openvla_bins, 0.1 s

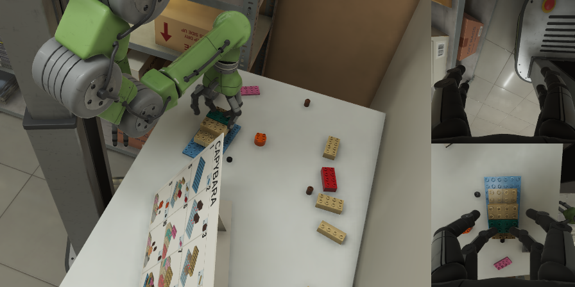R 4 -77 1227, -12 70 70, -88 -40 24, 79, tips 18 -48 146, 18 48 147, -18 19 147, -18 -19 147. L -330 -66 1661, -15 51 85, 7 86 -50, 126, tips 18 74 147, 18 -74 147, -18 -74 147, -18 74 147. Base. Camera 1815, 6 -61 -79

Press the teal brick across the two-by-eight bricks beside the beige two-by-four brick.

128 128 128 128 128 128 160 128 128 128 128 128 128 128 128 128 128 128 128 128 128 128 128 128 128 255 128 128 128 128 128 128 128 128 128 128 128 128 128 128 128
